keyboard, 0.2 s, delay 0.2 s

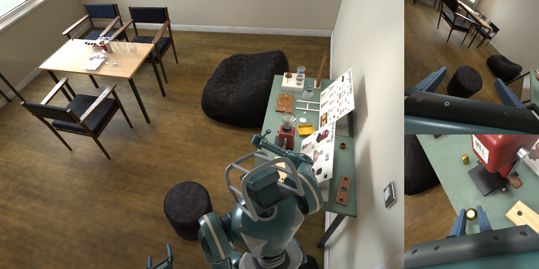R 245 1411 1056, 35 82 45, 79 0 -61, 24. L -401 1361 374, -27 35 90, 86 -32 39, 110. Base. Camera 2224, -10 76 64, 99 13 0

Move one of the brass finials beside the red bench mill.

R> d1 f10 x24
